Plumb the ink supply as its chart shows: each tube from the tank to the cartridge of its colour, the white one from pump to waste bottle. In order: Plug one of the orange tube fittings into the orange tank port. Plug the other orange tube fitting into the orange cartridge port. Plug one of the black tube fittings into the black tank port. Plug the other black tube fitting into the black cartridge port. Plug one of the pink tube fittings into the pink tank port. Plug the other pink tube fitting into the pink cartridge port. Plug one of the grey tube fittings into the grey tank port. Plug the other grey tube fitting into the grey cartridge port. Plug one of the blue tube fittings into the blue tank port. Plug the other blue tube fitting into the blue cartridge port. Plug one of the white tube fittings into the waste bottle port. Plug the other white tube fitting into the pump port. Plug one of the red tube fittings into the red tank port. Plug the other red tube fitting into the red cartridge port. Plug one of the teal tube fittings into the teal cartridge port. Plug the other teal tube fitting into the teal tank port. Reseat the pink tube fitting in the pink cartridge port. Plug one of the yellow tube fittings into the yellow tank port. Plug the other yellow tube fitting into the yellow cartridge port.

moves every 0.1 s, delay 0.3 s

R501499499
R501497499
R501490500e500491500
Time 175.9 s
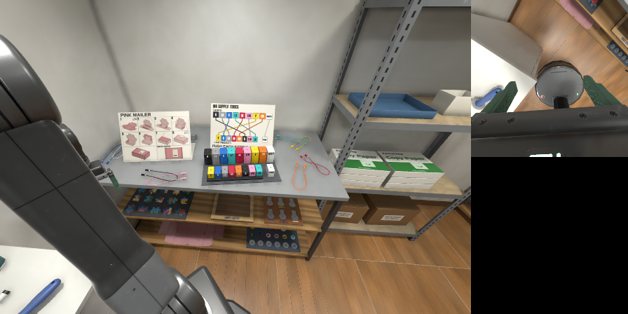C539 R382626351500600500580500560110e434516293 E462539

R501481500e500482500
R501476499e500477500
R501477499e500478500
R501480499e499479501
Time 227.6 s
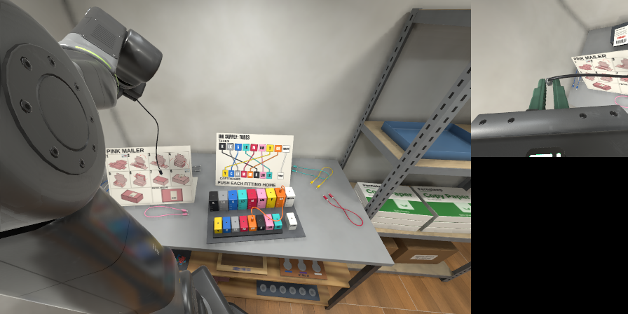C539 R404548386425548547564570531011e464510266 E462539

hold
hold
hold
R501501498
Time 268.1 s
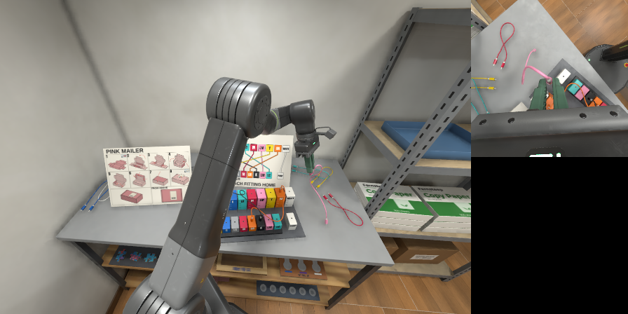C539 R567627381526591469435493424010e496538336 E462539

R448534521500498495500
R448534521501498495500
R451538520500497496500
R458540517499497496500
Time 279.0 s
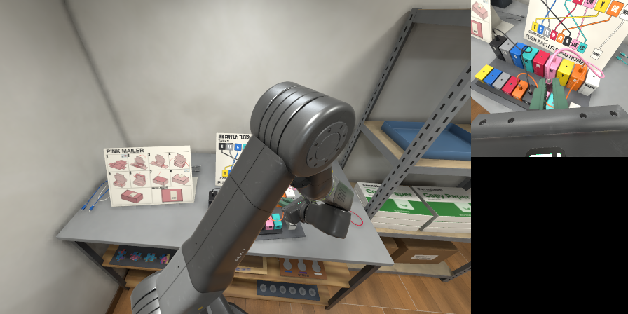C539 R540651361465551579589491546010e524535303 E462539

R495544509503507505500
R494526512501503502500
R493511512
R495503508
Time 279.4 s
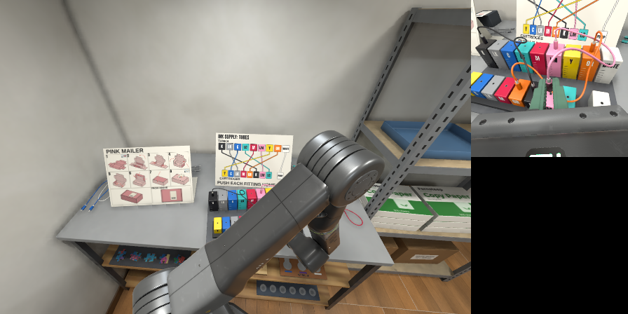C539 R537672362470538587595499532010e541553307 E462539

hold
hold
hold
R500502500
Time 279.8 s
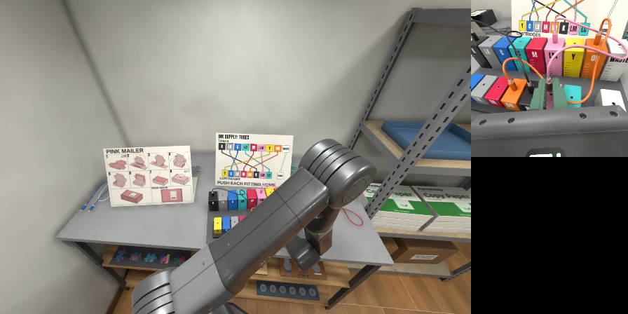C539 R535677366471538588595500531010e544560311 E462539

R500504500
R500507500
R499508500
R499509500499500499500
R500511499
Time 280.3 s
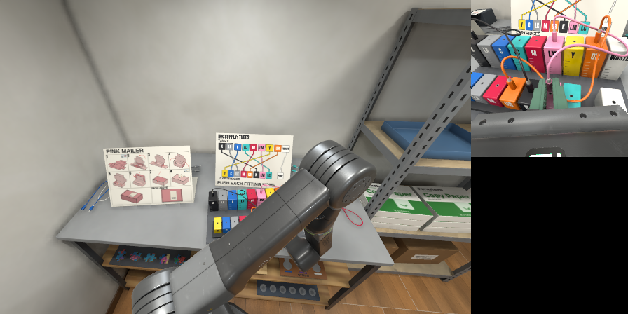C539 R536678366471538588595500531010e545561311 E462539

R500511499
R500510499
hold
hold
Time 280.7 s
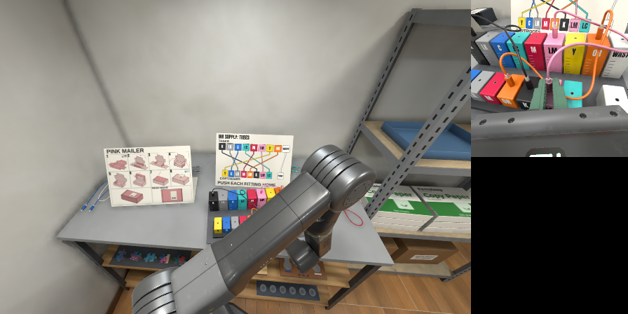C539 R536681366471537588595500531010e547564312 E462539

R500503499497500499500
R500500499
R500499499
hold
hold
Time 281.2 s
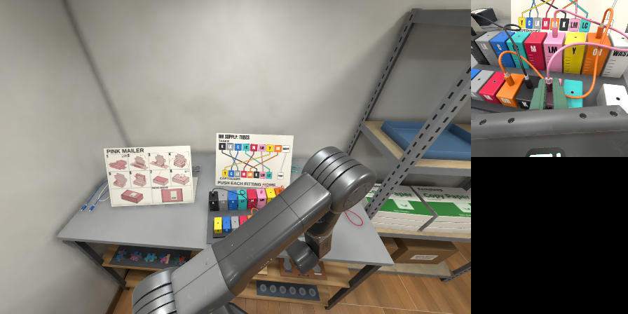C539 R536681366471536588595500532010e548565312 E462539

R500499499500500500511
hold
hold
hold
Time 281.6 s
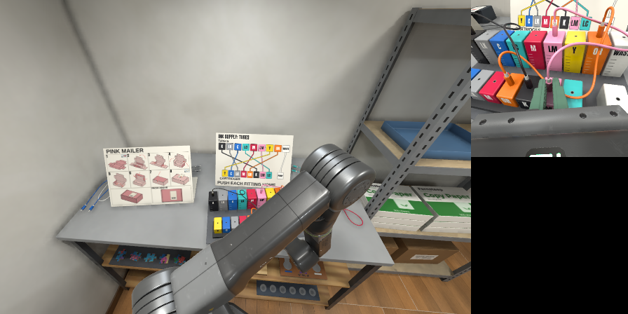C539 R536681366470538588595501532010e547564312 E462539

R499496499
R499491498
R500481496499501501523
R500469494498503503500
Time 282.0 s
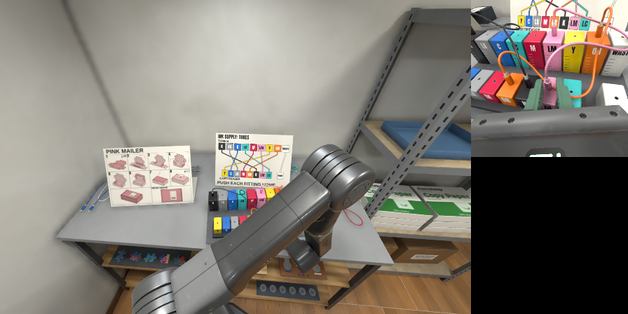C539 R536681366470538588595501532021e546564312 E462539

R498456493496505507500
R495445493493507512500
R493439494491509517500
R491436496490511520500
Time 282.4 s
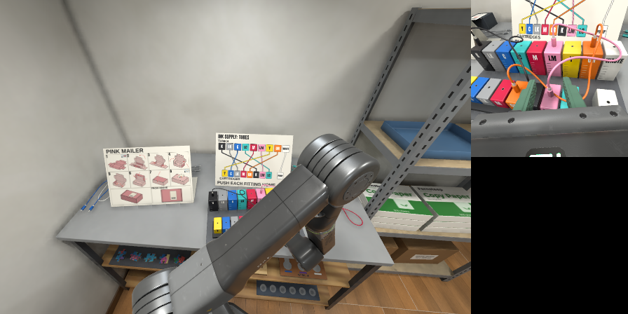C539 R536668363472539588596506528044e539551307 E462539

R487438502488511522500
R480442512487510524500
R471453523485509527500
R464467534482508529500
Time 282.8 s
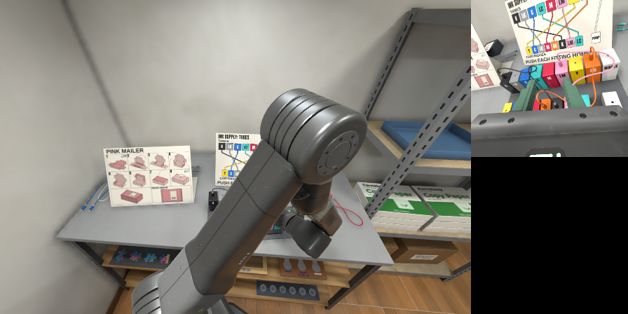C539 R533642362474545585593536510044e515528299 E462539

R461479541480508530500
R460488543478509530500
R460492542476511529500
R461494542475513528500
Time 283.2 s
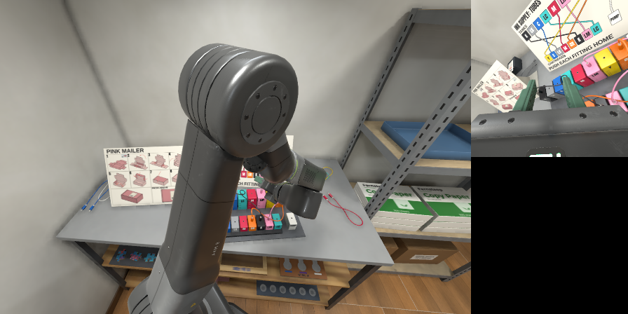C539 R520626375464552577570570486044e495519299 E462539

R461494542474515526500
R461494542474517524500
R461494543474519523500
R461495544475521521500
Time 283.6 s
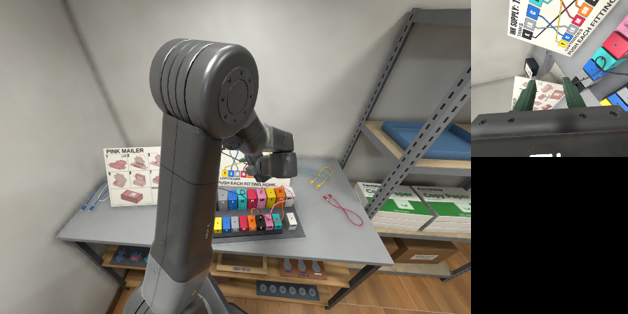C539 R505624391454560566537580453044e489519305 E462539

R460497545475523520500
R459499547475524519500
R459502548476525518500
R459506549478525517500
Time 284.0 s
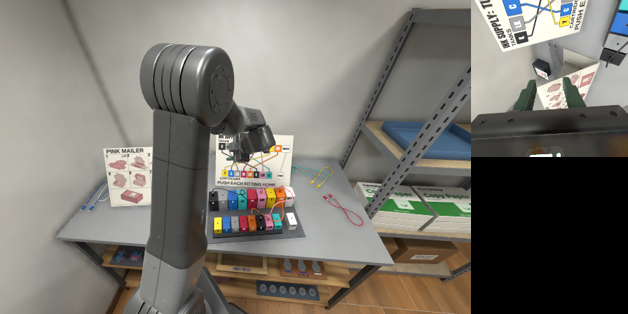C539 R487622413450568554489557419044e480522318 E462539

R460509549481524515500
R461511549483522513500
R462512549486518511500
R462515547490514509500
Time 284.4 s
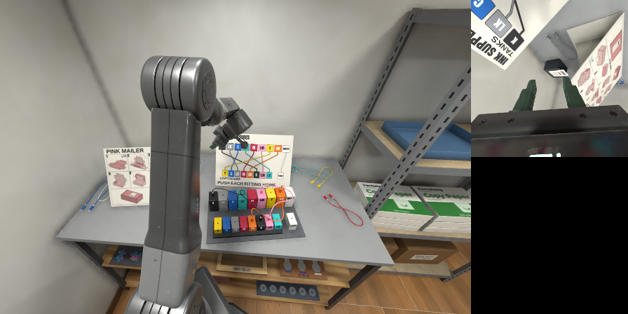C539 R472624431450572549453525415044e475527328 E462539

R464518542494510506500
R467521537498505503500
R470523531
R473526526
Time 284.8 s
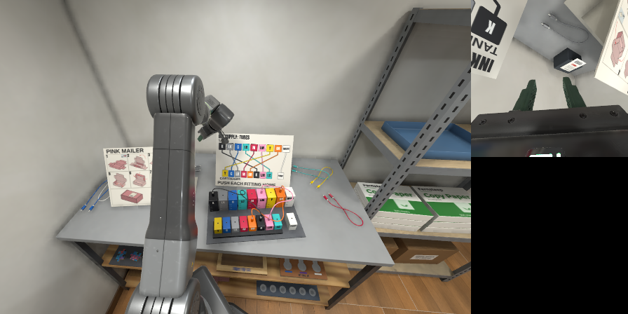C539 R454631455451574546431501427044e466541347 E462539

R475528521
R479529517
R483531513
R486532509
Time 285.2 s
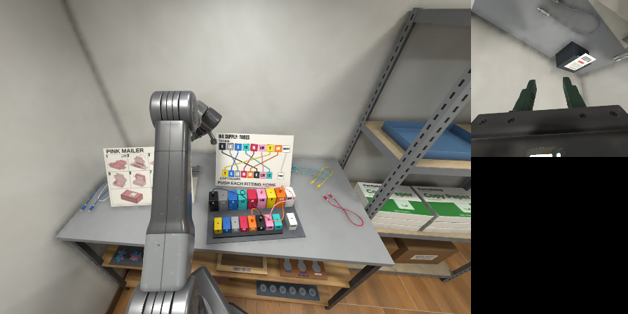C539 R443641466451574547431500428044e462550356 E462539

R490532505
R495532500
R500532497
R502531494
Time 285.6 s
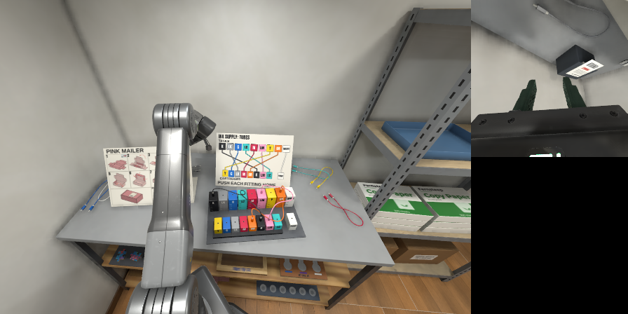C539 R436654472451574547431500428044e457561363 E462539

R503531492
R504530491
R506530489
R507528488
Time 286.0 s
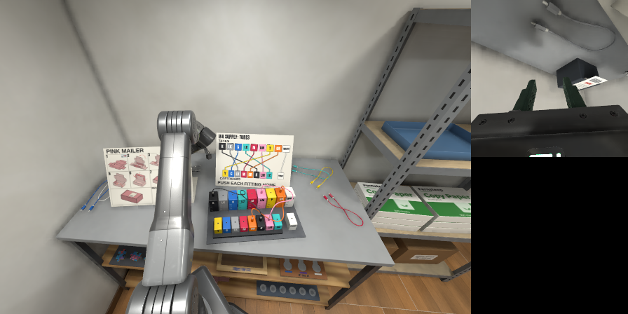C539 R436668471451573547431500428044e457568367 E462539

R507524488
R505517491
R503509494
hold
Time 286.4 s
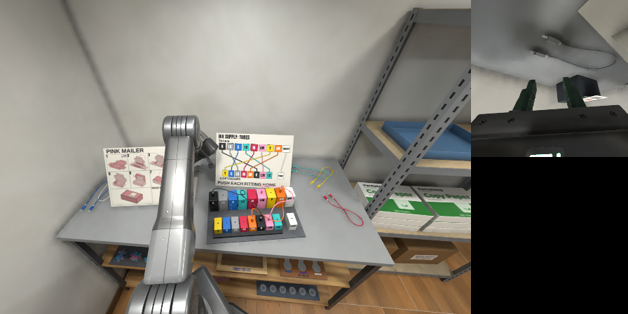C539 R439683466451573547430500428044e459574370 E462539

R501500498
hold
hold
hold
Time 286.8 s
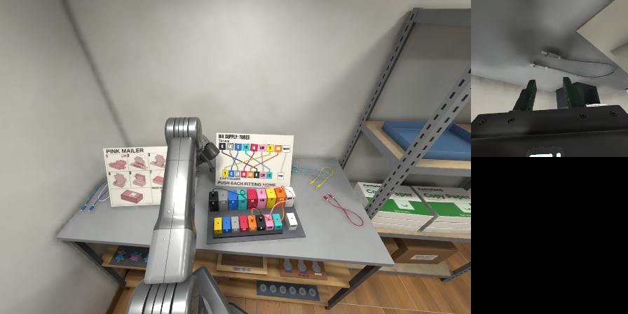C539 R440685465451573547430500428044e460575371 E462539

hold
R500498498
hold
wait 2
R500502498
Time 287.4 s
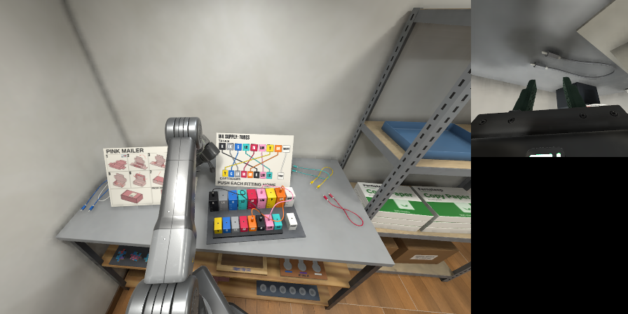C539 R440685465451573547430500428044e460575371 E462539

R500505496
R500511494
R499516494
R499519494
R499517496
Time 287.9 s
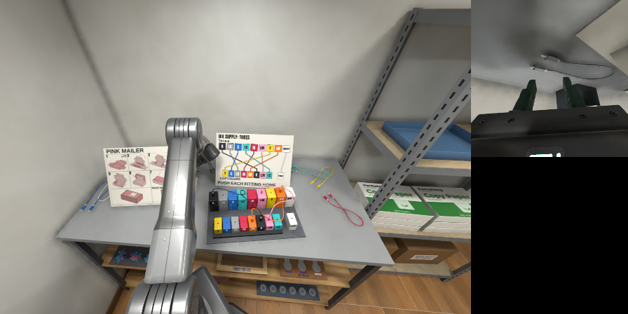C539 R440687464451573547430500428044e460575371 E462539

R500513497
R500508498
R500503498
hold
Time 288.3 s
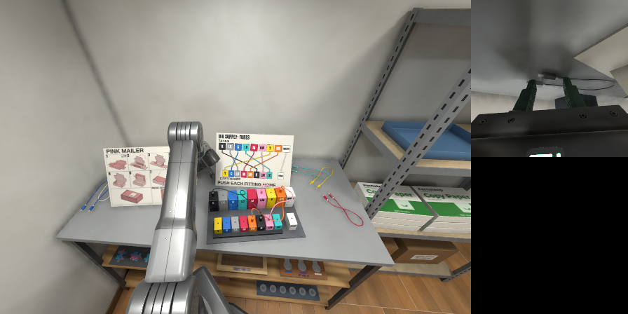C539 R439695462451573547430500428044e460580373 E462539

hold
R499500499500500499460
R499500499500500499460
R499500499500500500460
hold
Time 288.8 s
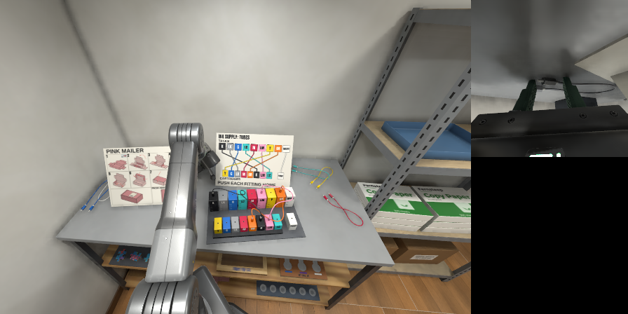C539 R440696462451573547430500428044e460581374 E462539

hold
R500500499500501500474
hold
hold
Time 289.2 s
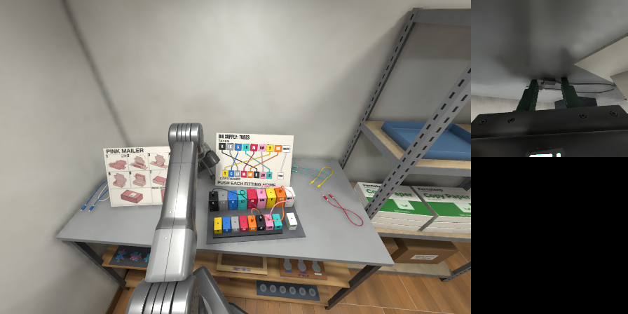C539 R439696462451573547431500428026e460581374 E462539

hold
hold
hold
hold
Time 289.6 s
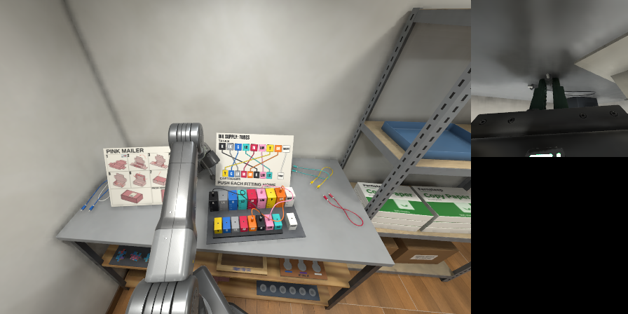C539 R439696462451573548430500429010e460581374 E462539

R500494500
R501487501
R502477504
R501470507
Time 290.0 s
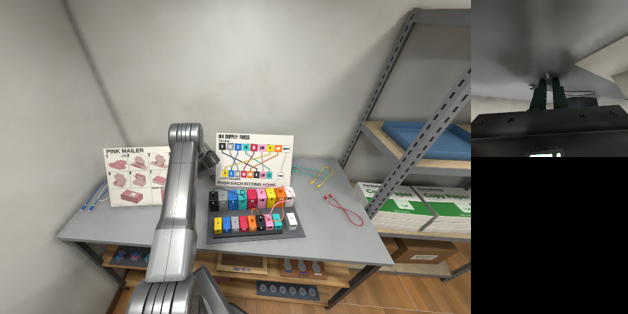C539 R440696462452573547430500429010e460581373 E462539

R498468510
R495469511
R493469511
R492468511
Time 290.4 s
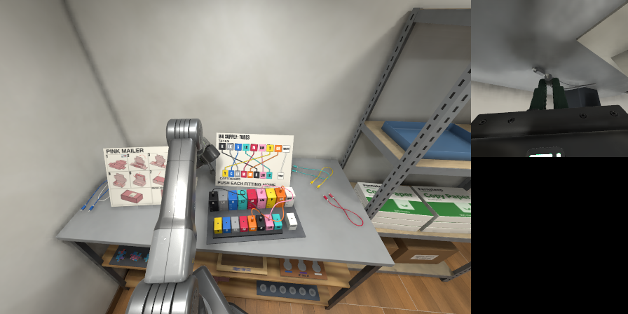C539 R440685465452574547430500429010e460575371 E462539

R493467509
R495465507
R498462505
R500459502
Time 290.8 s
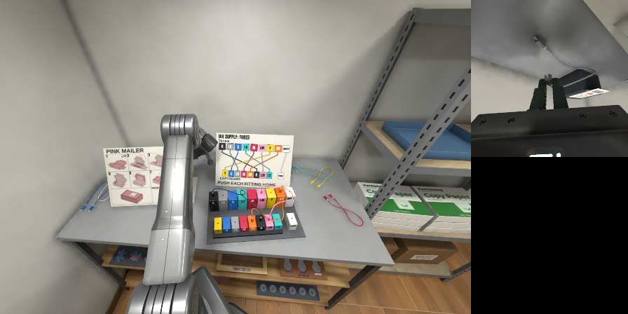C539 R437674470452574547430500429010e458571369 E462539

R505456498
R512453492
R522453482
R528454472
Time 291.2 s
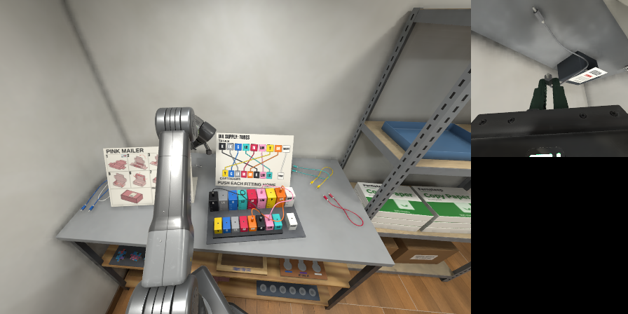C539 R437658472452574547430500429010e457565366 E462539

R530459462
R528467452500498499500
R523477443500494493500
R517484438501488487500
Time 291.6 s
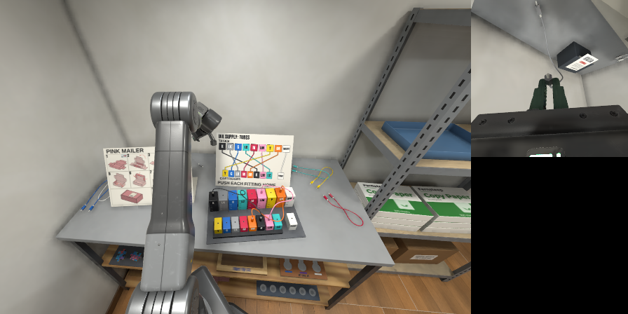C539 R446638463452573548430500429010e461550356 E462539

R511491435502479480500
R508497434503472476500
R505502436503466474500
R503505440503463473500
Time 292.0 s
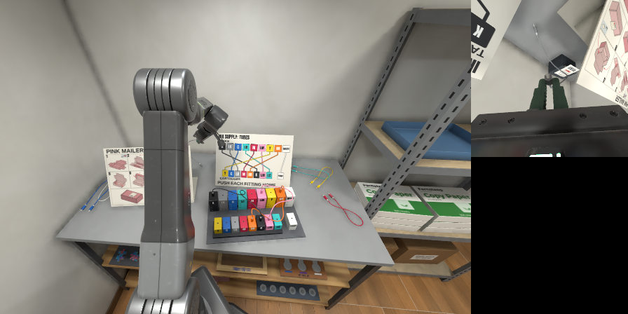C539 R455629440456578544439510421010e465533339 E462539

R500507445502461474500
R498509448501460475500
R498511452499458477500
R497512455498458478500
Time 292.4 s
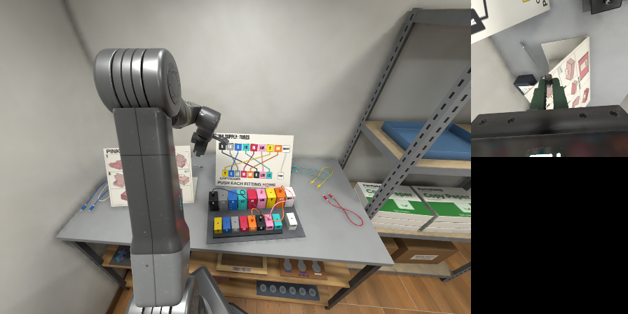C539 R457630414470591529491528404010e462523324 E462539

R496513457496457479500
R495513458495457480500
R495514461494457482500
R494516464493457483500
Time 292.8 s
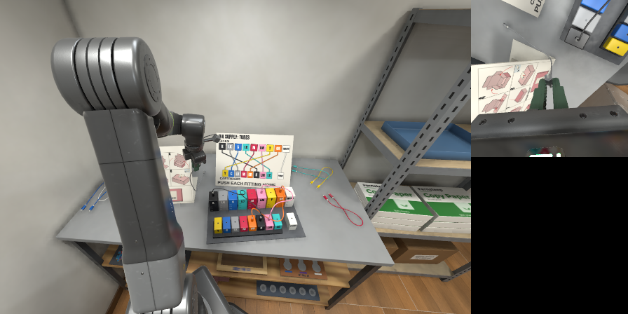C539 R456635395489598515555519419010e457519315 E462539

R491519468491457484500
R488522471489458484500
R487524476487458485500
R485527481486458485500
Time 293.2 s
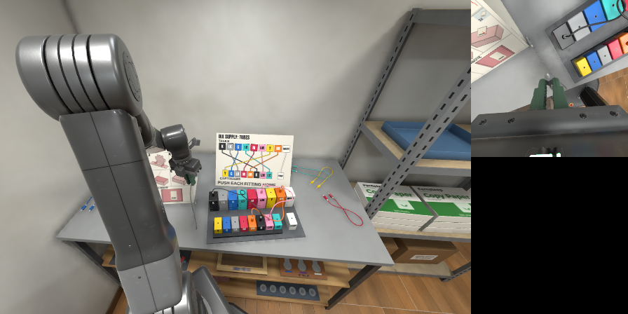C539 R453643378512599503597489477010e450518311 E462539

R483529487486458486500
R481531491486459486500
R479533494485459486500
R478535496484459486500
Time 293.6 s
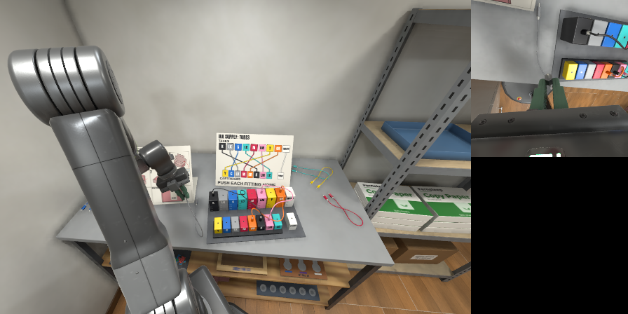C539 R446654369534594498586470541010e437524319 E462539

R477537497483459487500
R476539497483459486500
R475542497483460486500
R474545497483462486500
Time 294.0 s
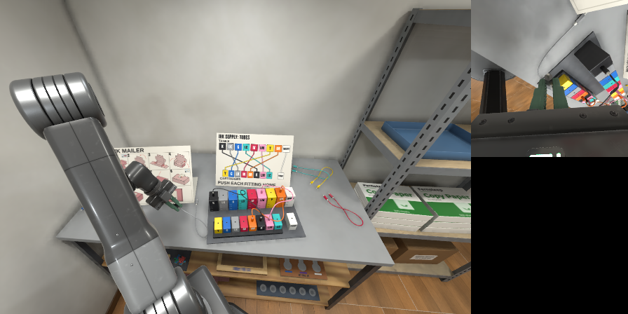C539 R437669368553585503539473588010e419537328 E462539

R477543497486470489500
R482538497490479492500
R488527498495489496500
R493517499
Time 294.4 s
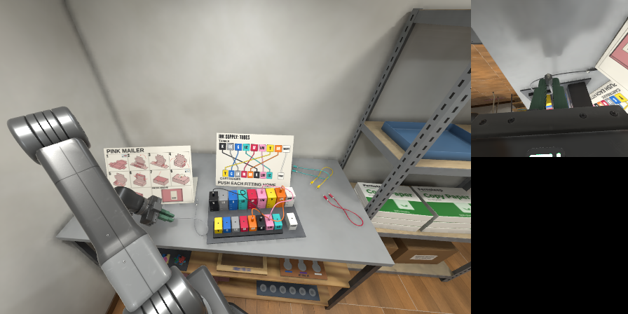C539 R426688367565575515484495599010e398557333 E462539

R498508500500500501500
R500502500
hold
hold
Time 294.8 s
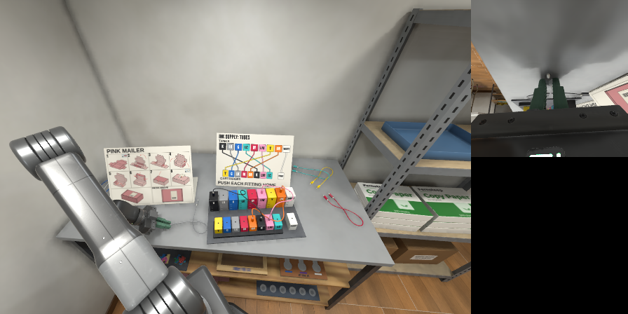C539 R423696367566573518474500597010e392565334 E462539

hold
hold
R502500500
hold
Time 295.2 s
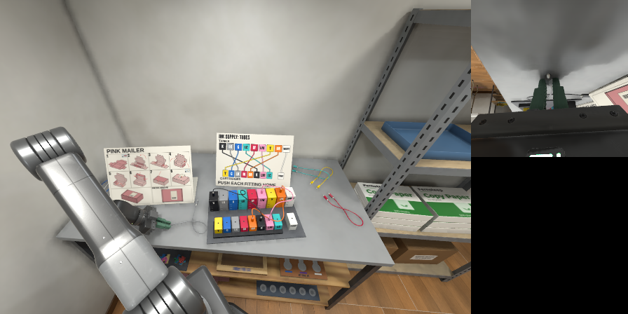C539 R423696367565574518474500597010e392565335 E462539

hold
hold
R501500500500500500511
hold
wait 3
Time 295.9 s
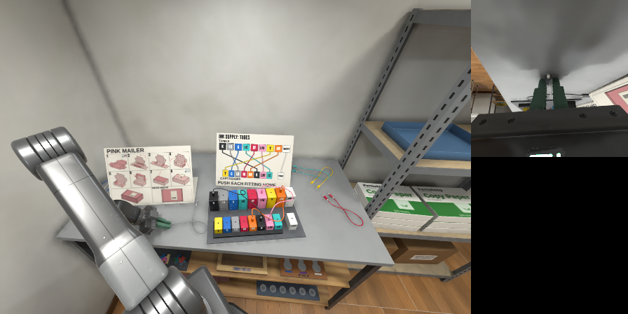C539 R423696367565574518474500597010e392565335 E462539

hold
R499497499
R496492498
R494486497502504502500
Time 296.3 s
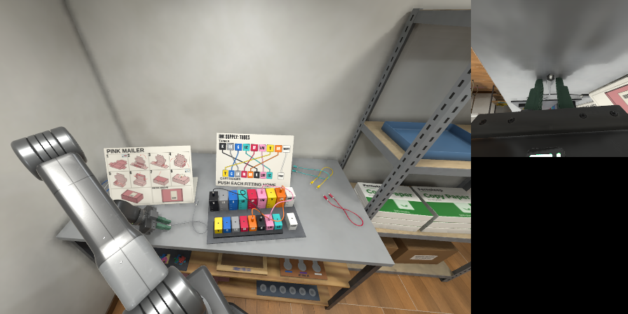C539 R423696367565574517474500597021e392565335 E462539

R493482497504512505500
R496482498506523508507
R500485500507533511500
R503489501507539513500
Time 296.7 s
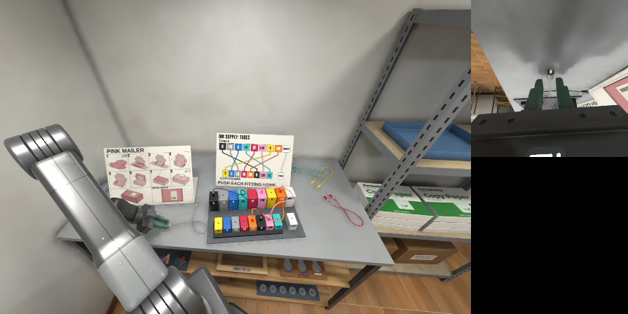C539 R421692366565575516478498598021e393562333 E462539

R505492501506541513500
R506493501505542511500
R507494501503542510500
R507495501501542510500
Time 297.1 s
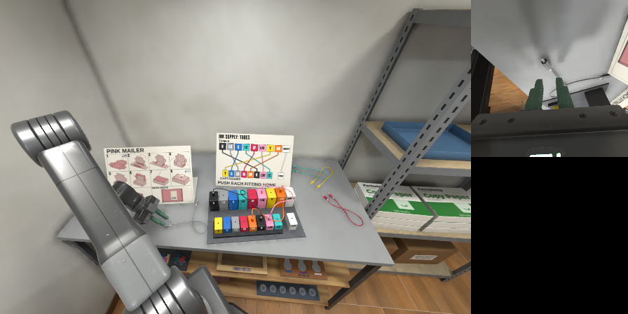C539 R421686366552585491536488593028e404553335 E462539

R507496501500541510500
R506495501499541509500
R506496501497541509500
R507497501495541509500
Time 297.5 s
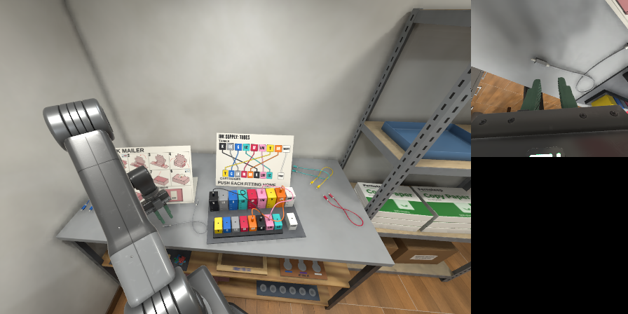C539 R423685367529591471580493560028e414550340 E462539

R507497502494541508500
R507496501493541508500
R507496501491540508500
R507496501489540508500
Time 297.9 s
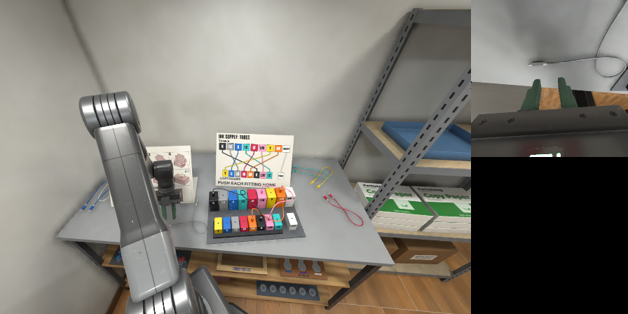C539 R426683368496591459600506503028e428548347 E462539

R507497501488540508500
R508498501487539509500
R509498501486538509500
R508500501486535508500
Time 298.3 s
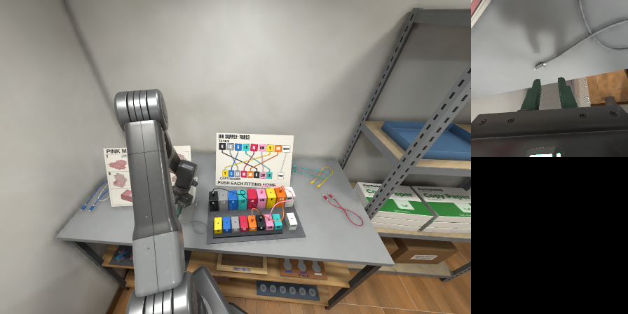C539 R429682368456581461578513439028e448548353 E462539

R506502500487530507500
R502506500490521506500
R498509498495511504500
R496508498498504501500
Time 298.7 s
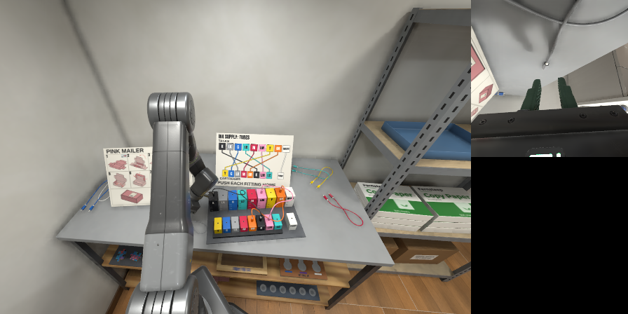C539 R432682369431568476536504407028e462552358 E462539

hold
hold
hold
hold
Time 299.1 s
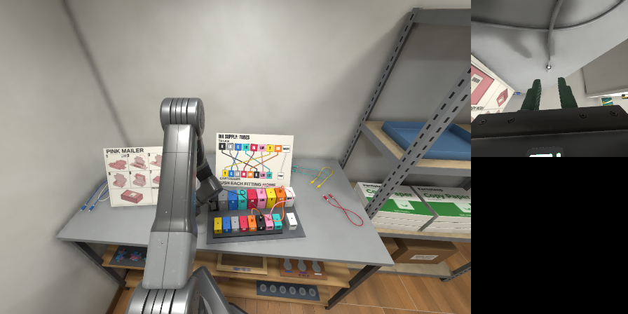C539 R431685369426565480526500403028e465556360 E462539

hold
R499500498
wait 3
R497501498500501501500
R493505497500502501500
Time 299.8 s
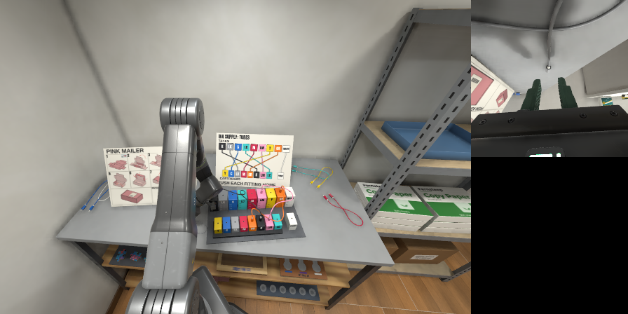C539 R431685369426565480526500403028e464556360 E462539

R487511495500506501500
R482516494500510501500
R480518493500510501500
R481517494500507500500
R485512496
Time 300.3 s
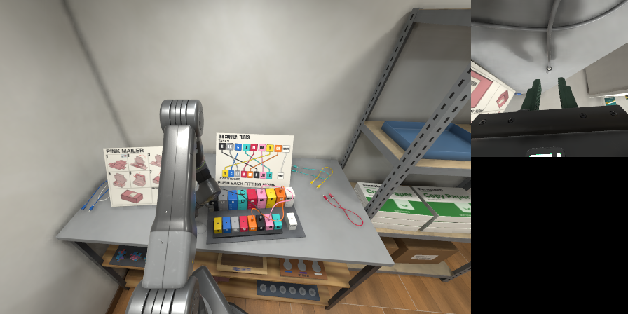C539 R428688368425564483522500402028e463558362 E462539

R490507498
R496503499
hold
hold
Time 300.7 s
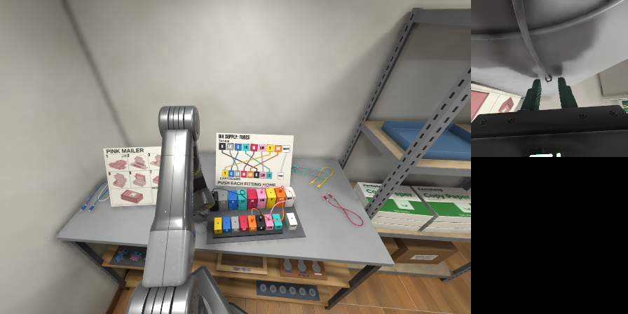C539 R420695367423563491512500401028e460564365 E462539

R499499499500500500472
hold
hold
hold
